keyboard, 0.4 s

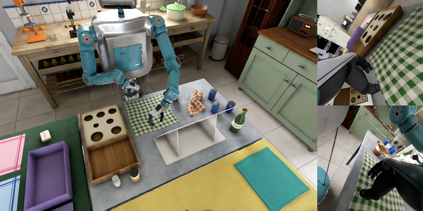R -157 865 910, 0 100 0, 99 0 10, 48, tips 15 15 124, 21 78 125, 4 78 125. L 2 871 675, 6 99 -14, 88 2 47, 48, tips 15 -15 124, 21 -78 125, 4 -78 125. Base. Camera 928, 1 73 69, 100 -2 0

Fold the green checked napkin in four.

R> d50 f5 w15 q7
